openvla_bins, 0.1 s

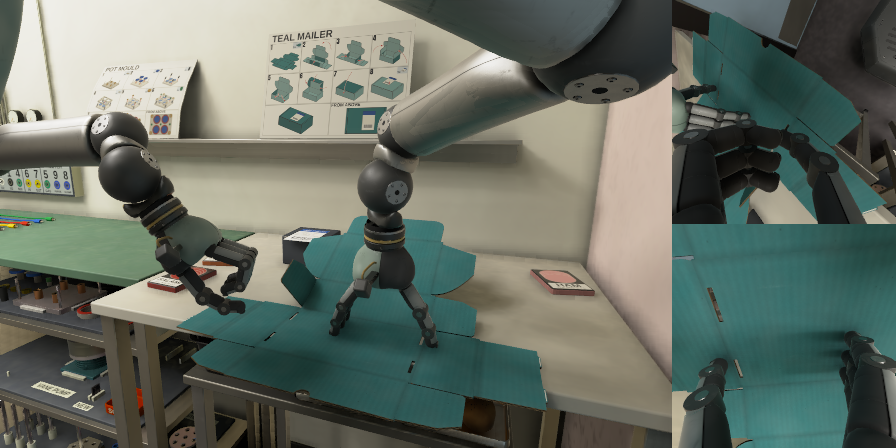R 75 166 630, 3 94 35, -93 -10 36, 126, tips 0 -76 145, 23 75 146, 0 74 147, -23 74 147. L -149 118 587, 57 80 19, -82 57 8, 0, tips 0 -1 145, 23 -12 108, 0 -11 108, -23 -11 108. Base. Camera 315, 0 -98 -21

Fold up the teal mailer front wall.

128 128 128 128 128 128 238 128 128 128 128 128 128 128 128 128 128 128 128 127 136 112 127 118 130 0 128 128 128 128 128 128 128 128 128 128 128 128 128 128 128
